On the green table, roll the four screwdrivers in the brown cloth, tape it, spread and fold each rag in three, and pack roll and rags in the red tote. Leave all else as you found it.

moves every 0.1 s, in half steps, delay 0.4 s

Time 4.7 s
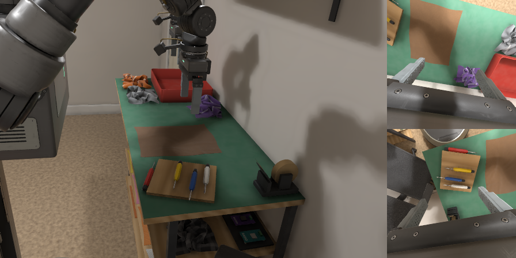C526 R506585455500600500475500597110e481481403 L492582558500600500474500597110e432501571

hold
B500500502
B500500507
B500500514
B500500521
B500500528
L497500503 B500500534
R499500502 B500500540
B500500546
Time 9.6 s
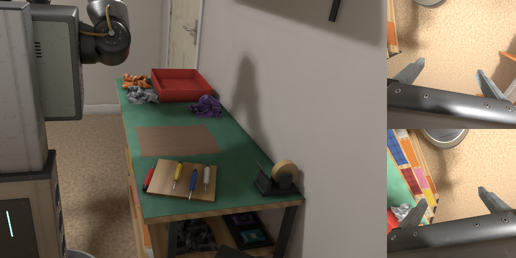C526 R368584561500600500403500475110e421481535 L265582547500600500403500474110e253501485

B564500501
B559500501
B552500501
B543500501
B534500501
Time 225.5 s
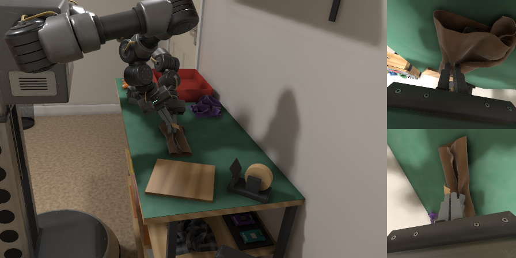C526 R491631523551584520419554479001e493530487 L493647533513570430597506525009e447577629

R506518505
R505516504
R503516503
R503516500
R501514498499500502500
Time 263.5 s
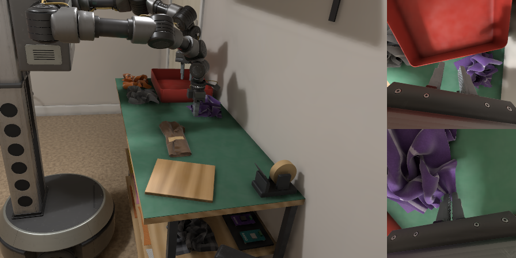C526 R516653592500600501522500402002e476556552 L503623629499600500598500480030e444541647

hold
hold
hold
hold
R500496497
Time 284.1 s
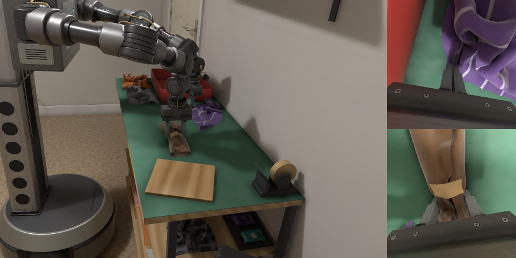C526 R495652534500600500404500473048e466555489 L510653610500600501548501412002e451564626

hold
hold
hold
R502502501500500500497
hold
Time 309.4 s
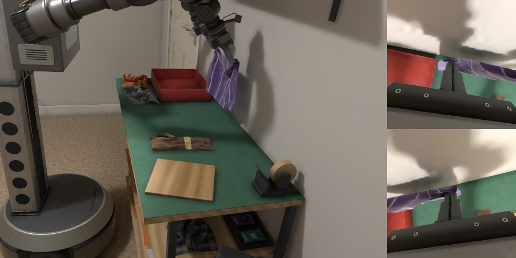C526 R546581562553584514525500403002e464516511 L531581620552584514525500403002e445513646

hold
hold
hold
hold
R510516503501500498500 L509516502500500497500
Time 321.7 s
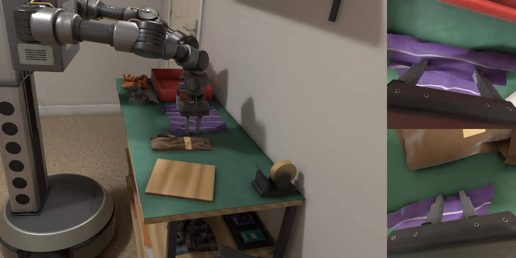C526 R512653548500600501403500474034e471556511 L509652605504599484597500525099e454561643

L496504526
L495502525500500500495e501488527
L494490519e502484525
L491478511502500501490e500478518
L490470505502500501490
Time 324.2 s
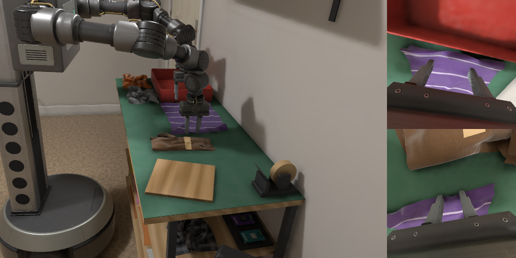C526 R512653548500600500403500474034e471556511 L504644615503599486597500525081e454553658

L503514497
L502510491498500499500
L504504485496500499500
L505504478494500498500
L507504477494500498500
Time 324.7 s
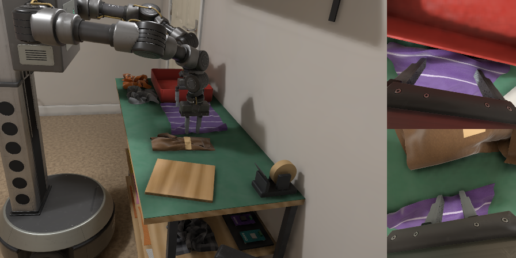C526 R512653548500600500403500474034e471556511 L508651613504598483597500525104e454559652

L506504474493500499500
L508502472491500498500
L506502474493500496500
L506504474493500496500
L506504474493500499500
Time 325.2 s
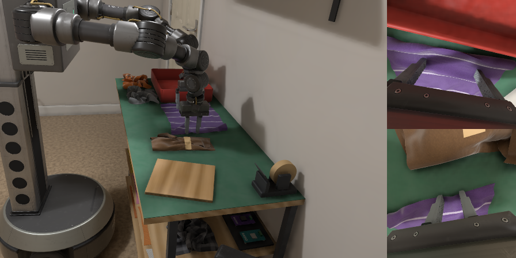C526 R512653548500600500403500474034e471556511 L509652610505598480597500525104e454561650

L506504474493500499500
L508502472493500496500
L506502471491500498500
L506504474491500498500
L507502477494500498500
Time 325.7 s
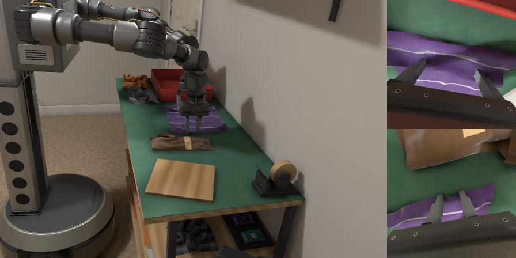C526 R512653548500600500403500474034e471556511 L511652604507596474597500525104e454563648

L504504483496500499500
hold
hold
hold
hold
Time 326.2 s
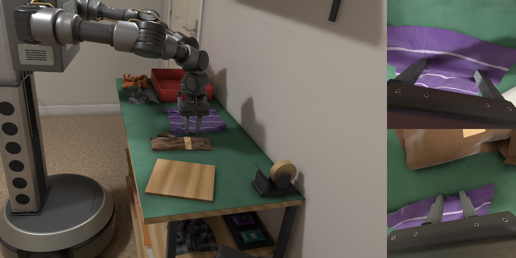C526 R512653548500600500403500474034e471556511 L512652598508595469597500525104e454564646

hold
L499496504
L497490510
L495490525509500502500
L492494535517500504500
L489498541526500506500
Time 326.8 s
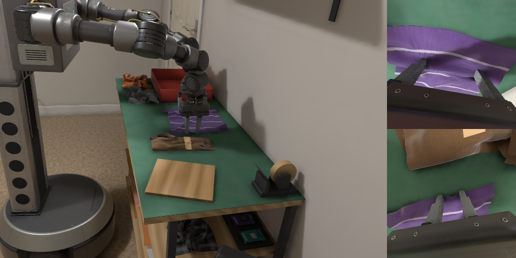C526 R512653548500600500403500474034e471556511 L513652596509594467597500525104e454565645

L489500541528500508500e498482459
L491504532519500506500e501486474
L495506522509500502500
L497512516
L499512510
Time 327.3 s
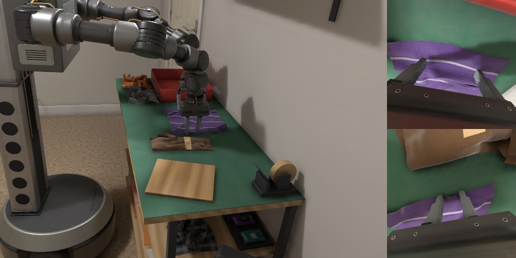C526 R512653548500600500403500474034e471556511 L510650604505598481597500525104e454561645

L497510510
L496504515
L495504522
L495504525
L495504527
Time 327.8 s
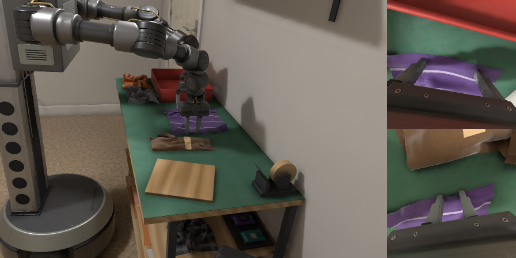C526 R512653548500600500403500474034e471556511 L509652609504599486597500525104e454560643

L492504528
L494504529
L494504526
L494504526
L494502526500500500493
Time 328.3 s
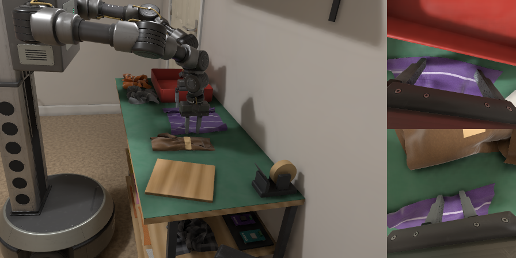C526 R512653548500600500403500474034e471556511 L508652613504599486597500525104e454559649

L492494519
L491484511500500500490
L490474502500500500494
L490470497502500501490
L485470496504500501500
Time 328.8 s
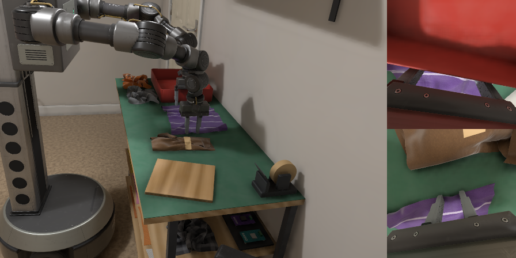C526 R512653548500600501403500474034e471556511 L506652620504599486597500525099e454558657

L480468493507500501469
L475468492510500503500
L472468492512500505460
L472468492515500504460
L472470492515500504470
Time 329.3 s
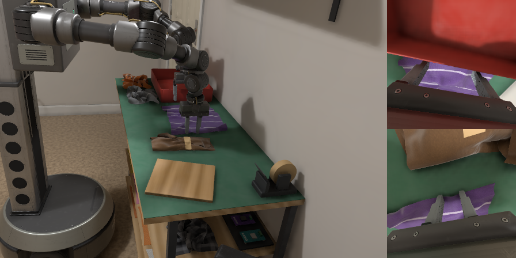C526 R512653548500600500403500474034e471556511 L503645620504599488597499526091e454553662

L483482496
hold
hold
hold
hold
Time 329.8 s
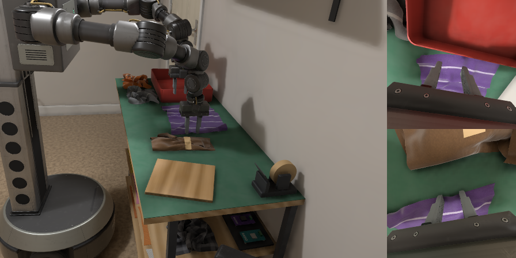C526 R512653548500600500403500474034e471556511 L496637618500600500597500526040e454546658

hold
L497522497500500500497
L494542498500500500495
L494548500
L496544502
L497540500e502518494
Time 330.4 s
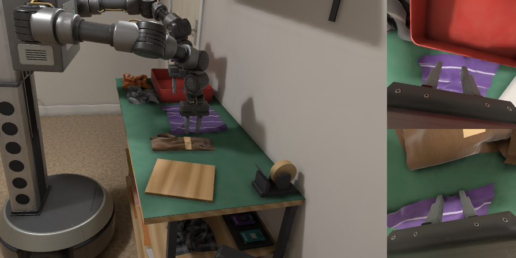C526 R512653548500600500403500474034e471556511 L495637618500600500597500526040e454545658

L500532500e501514493
Re500496503 L500524500
L500520500
L500516500
L500512500
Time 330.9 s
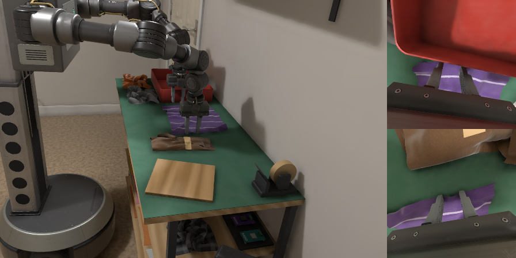C526 R512653548500600500403500474034e471556511 L494649618500600500597500526035e454552657

L500506500501502498497
L500504500500502500496
L500504500500500500509
hold
hold
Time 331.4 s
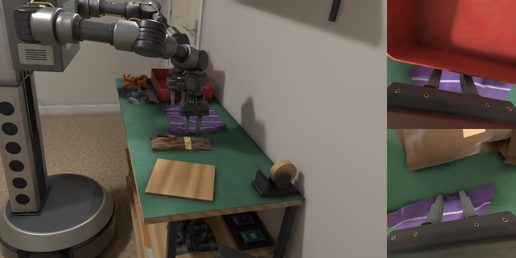C526 R512653548500600500403500474034e471555512 L494653618500600500597500526035e454555656

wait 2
R502504501500500500494 L503504500500500500494
R504504501500500500490 L504504501500500500490
R506504502 L506504502500500500490
R506504502500500500490 L506504502502500501496
R506504502500500500495 L507504504
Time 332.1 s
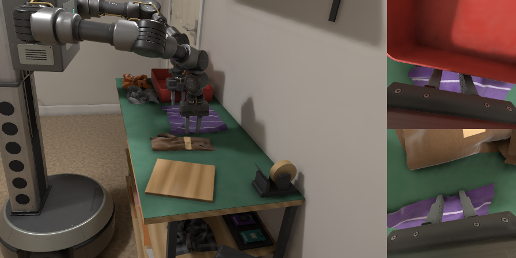C526 R512653548500600500403500474034e471555512 L494653618501600500597500525034e454555656

R507504501500500500492 L507504504500500500495
R507504501 L509504502
R507504501500500500497 L506504502500500500496
R507504501 L506504502
R507502501500500500497 L506504502500500500497
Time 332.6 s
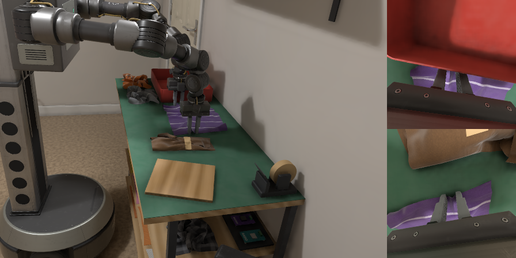C526 R513653548500600500403500474020e471555513 L495653618500600500597500525020e454555655

R507504501 L509504502
R506504502500500500497 L507504504500498500497
R509504502 L507504504
R509504502500502500504 L506504502501500498504
L506504502
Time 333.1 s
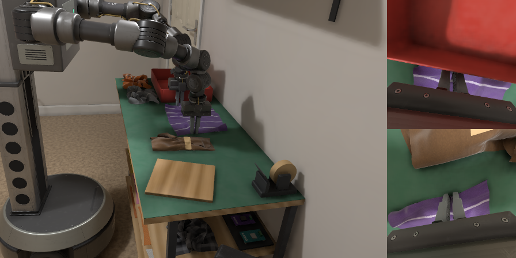C526 R515653548500600500403500474008e472556514 L496653619500600500597500525007e454556654

R503504500498500499500 L504504501500500500500
hold
R503504500500500500495 L503504500500500500495
hold
hold
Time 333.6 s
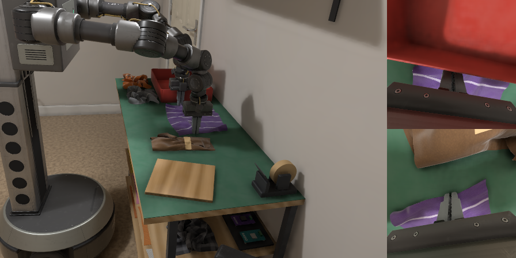C526 R516653549499600500403500475003e472556516 L497653619500600500597500525004e454556653

hold
L502504501
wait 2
R507482498 L505484504
R511462496 L509462508
R517452499500500497500 L515450510501500498500
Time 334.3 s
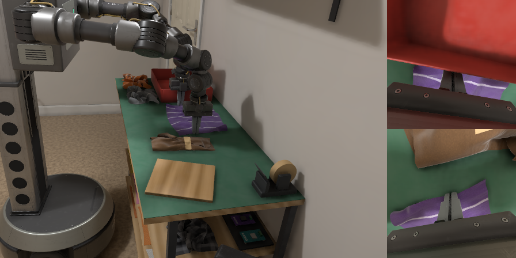C526 R516653549500600500403500475002e472556516 L497653619500600500597500525002e454556653

R520452501501500496500 L519452511501500496500
R529456503501500496500 L527458512501500496500
R535464506501500496500 L532464511501500496500
R542472509501500493500 L539470512502500494500
R543476508502500491500 L541476514502500491500
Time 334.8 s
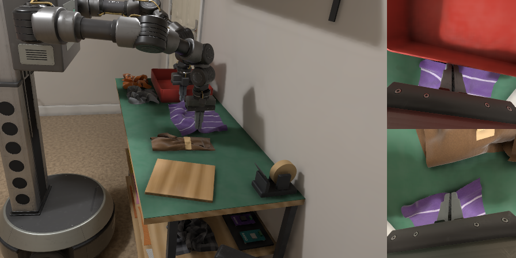C526 R518647548500600500403500475002e472552515 L499647620501600500597499525002e454552655

R526484506 L525486508
R509494502 L509496502
hold
L500500500
hold
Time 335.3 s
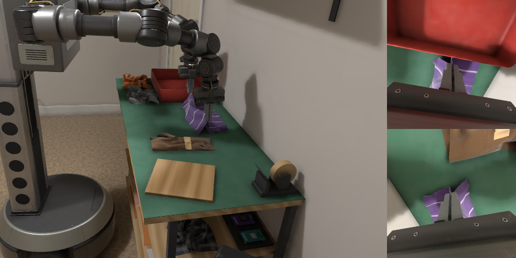C526 R528637550506600502403507475002e472548521 L509637624507600502597493525002e454547652

hold
hold
R498502499
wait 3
R503500503 L502500501
R517500504501500496500 L516502506501500496500
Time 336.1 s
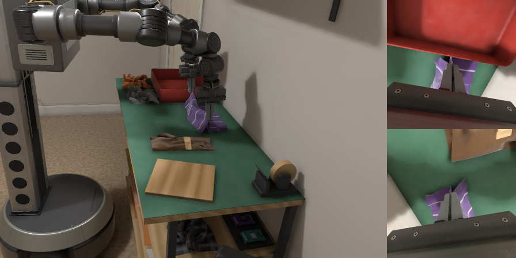C526 R528637550507600502403507475002e472548522 L510637624507600502597493525002e454547652

R533502507503500490500 L532504511503500490500
R540506508503500487500 L541506514503500487500
R540510508503500487500 L541510511503500487500
R539514509503500487500 L536514510503500487500
R536518510503500487500 L536516510503500487500
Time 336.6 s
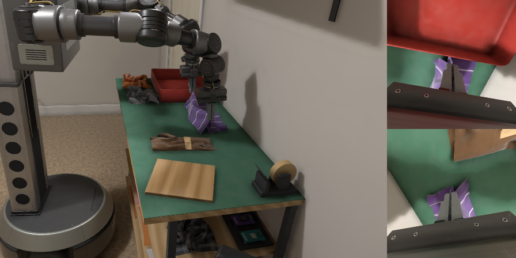C526 R531637551508600502404509475002e472549523 L512637625509600502596491525002e454547651

R535522508503500487500 L533522510503500487500
R530526507502500488500 L530526507503500490500
R526530506502500488500 L526530506503500490500
R522532505503500490500 L522532505502500491500
R517534504502500491500 L518534507502500491500
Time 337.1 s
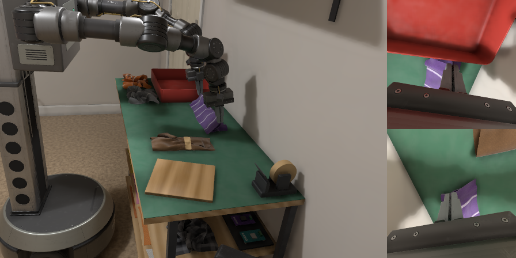C526 R541641553520598506405520475002e472554527 L522640628520598505595479525002e454551648

R515534504 L513534503
R510520503500500497500 L507522501
hold
hold
hold
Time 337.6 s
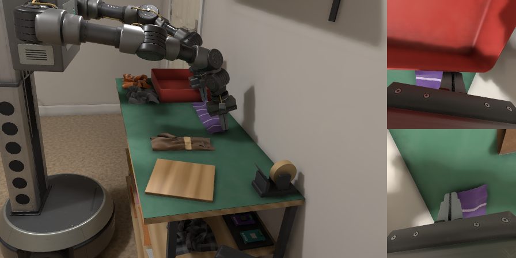C526 R547649555527596507407528475002e471562531 L528649630527596507593472524002e454559644

hold
hold
R504498501501500498512 L506498502500500497512
R509496502501500496522 L510496503501500496522
R512496502501500496500 L513496503502500494500
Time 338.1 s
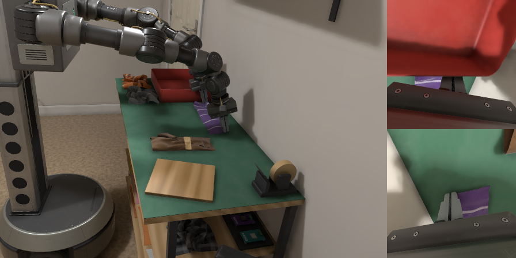C526 R548651555528596507407529475002e470565534 L528651629528596507593471524002e454562643

R512498505501500496524 L512496502502500494509
R510498503502500494500 L510496501501500496500
R509498502 L509496502501500496500
R507498501 L507498501
R506498502 L506496502
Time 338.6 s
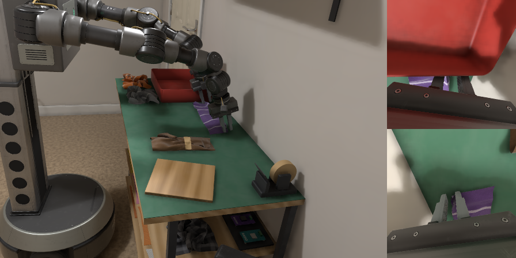C526 R550650555530595508408531476025e470566534 L531650630531595508592468524028e454563643

R502484501 L499484502
R494468498 L491468498
R488454495499500502500 L488456495499500502500
R483450496498500506500 L484452494498500506500
R480448496498500512500e504456498 L480448496497500513500
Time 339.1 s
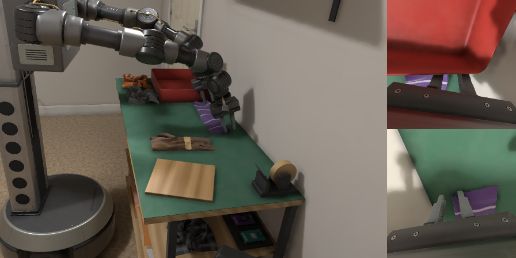C526 R552649556532594509409534476028e470567536 L532649631533594509591466523028e453563642

R478444495496500517500e498456521 L477446496494500519500
R475444495494500519500e495466537 L475444495494500519500
R475446495494500519500 L475446495496500517500
R483464496 L484464494498500512500
R493486499499500504500 L493488496
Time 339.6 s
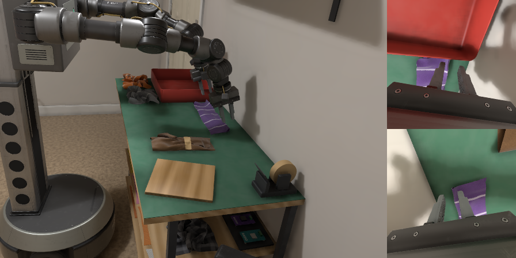C526 R548637555527596508407528476028e471556530 L528637630527596507593472524028e454553646

hold
hold
hold
hold
hold
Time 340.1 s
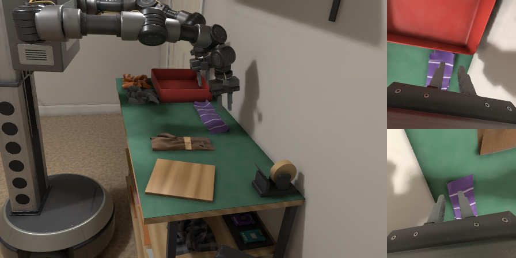C526 R544628554517598505405518475028e470550537 L524628628517598505595482525028e454547642

hold
R500498500
hold
hold
hold
R471498510500488500504 L476492503502512501504
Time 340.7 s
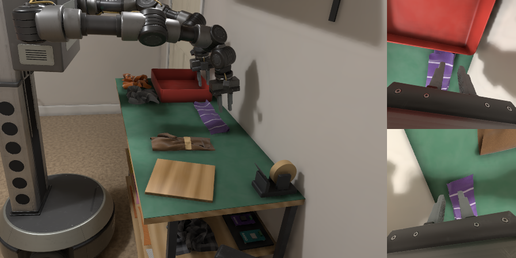C526 R544628554517598505405517475028e470551537 L525628628517598505595482525028e454547642

R445492519498472499509 L451484506504526501509
R433478527498464496500 L438476508504534501500
R429480529500462497513 L434476507506536502505
R429484529498464499500e494464445 L437478510506536502500
R430488527498464499504e494468458 L438480508506536502505
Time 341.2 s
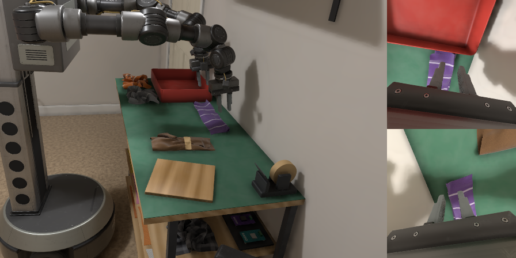C526 R542629554516599505405517472028e471548533 L523628629517598505596483521032e454545646

R428488526498464499500e493472465 L438480508506534502500
R428486526500462500504 L437480507506534502503
R428486526500464500500 L437482507506534502500
R431488526498464499500 L440484506506534502500
R434490528500464497500 L440490506507534504500
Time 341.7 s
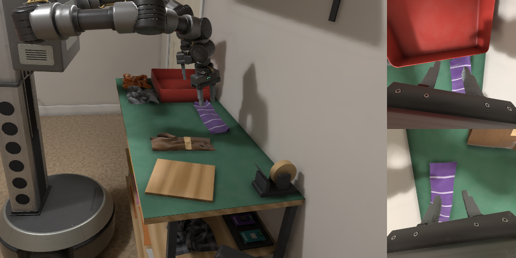C526 R524624562517598509420519442045e470538514 L507622631517598505598483489047e451534666

R439492529503464497504 L441494508507534501503
R440494531504464495500 L441496505508536499500
R442496532505464494500 L441494505508536499500e487476515
R442496532506466492500 L442494503508534499500e488474511
R443496530506466492503 L441496505507532501500
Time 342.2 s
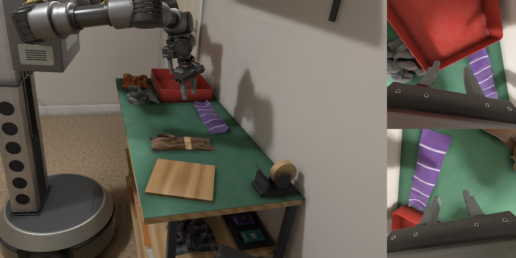C526 R505621568516598513444520419049e469532508 L490618633518598505590486458050e446526676

R443496530506466492500 L441496505507532501500
R442498532505464494500 L441496505508534499504
R442496532505464494500e499494507 L442494503508534499500
R442496532504466493503e499490510 L442494503508534499505
R442496532505466491500 L441494505510534501500
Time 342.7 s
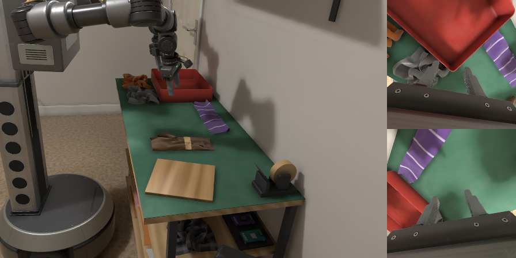C526 R490619577516596523475526407056e468531505 L474616634521598506572489431053e443521681

R442496532506466492500 L441496505509534502500
R442496532506464492500 L442496503507534501500
R444498529505466494500 L445496503508532499500
R462498520503478497500 L462496502506522500500
Le498490493
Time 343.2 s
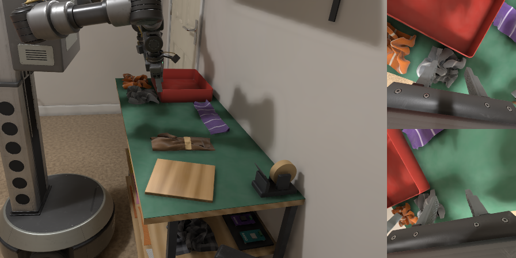C526 R474618585514594532508531405059e468530506 L459615635524597507546495411058e441517682

R499500502500498500500
R501500498
hold
L499500502
hold
